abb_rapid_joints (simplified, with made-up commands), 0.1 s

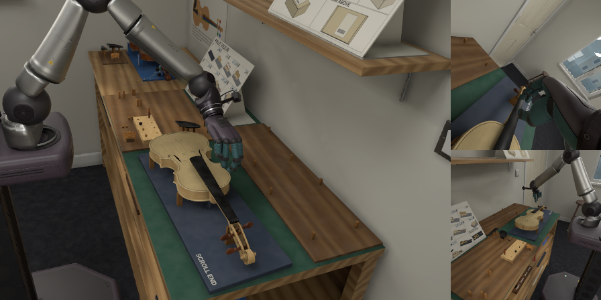R joints 8 34 -7 96 -63 49 105, 544 -261 189, -5 -25 -97, 24 -94 23, 20, tips 16 29 124, 24 64 125, 7 65 125, -10 40 66, -22 39 59. Torso joints 707. Base. Camera 159 -1068 775, 36 78 -52, 92 -37 8
MoveAbsJ [8.1,34.3,-6.9,96.1,-63.2,49.0,104.8], v10, fine, tool0;
g_MoveTo 20.2;
Set_thumb [15.5,29.1,124.1];
Set_index [24.2,64.0,125.4];
Set_middle [6.7,64.5,125.4];
Set_ring [-10.1,40.3,65.8];
Set_little [-21.7,39.3,59.5];
Set_torso [707.0];
Set_base [0.0,0.0,0.0];

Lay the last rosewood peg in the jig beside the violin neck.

MoveAbsJ [-0.7,31.2,-5.8,102.6,-67.0,53.0,107.4], v400, fine, tool0;
Set_thumb [15.9,29.5,124.0];
Set_index [24.2,64.1,125.4];
Set_middle [6.7,63.8,124.6];
Set_ring [-10.2,40.2,65.8];
Set_little [-21.3,39.4,58.9];
Set_base [0.0,0.1,0.0];
